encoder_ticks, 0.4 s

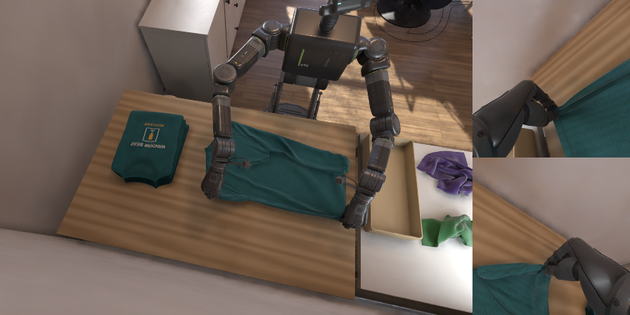R joints 99 28 -97 46 71 -48 36, 773 -288 98, 13 -2 -99, 98 -14 13, 0, tips 14 42 126, 22 53 126, 1 50 126, -12 47 122, -27 49 109. L joints 74 23 -44 55 39 -65 16, 740 238 51, 7 0 -100, -100 5 -7, 0, tips 15 -38 126, 20 -51 126, 6 -51 126, -12 -47 122, -27 -49 109. Torso joints 210. Base. Camera 1006 -136 1070, -39 -11 -92, -24 97 -1
3176,2363,949,2568,2855,1502,2453,0,14,42,126,22,53,126,1,50,126,-12,47,122,-27,49,109,2891,2306,1551,2673,2497,1309,2231,0,15,-38,126,20,-51,126,6,-51,126,-12,-47,122,-27,-49,109,210,0,0,2048

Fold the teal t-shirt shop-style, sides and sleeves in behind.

3235,2408,926,2665,2886,1426,2478,0,20,83,104,18,27,114,5,39,120,-12,48,122,-27,49,109,2896,2316,1554,2698,2507,1272,2237,0,20,-78,105,19,-29,116,5,-41,120,-12,-48,122,-27,-50,109,210,0,0,2048
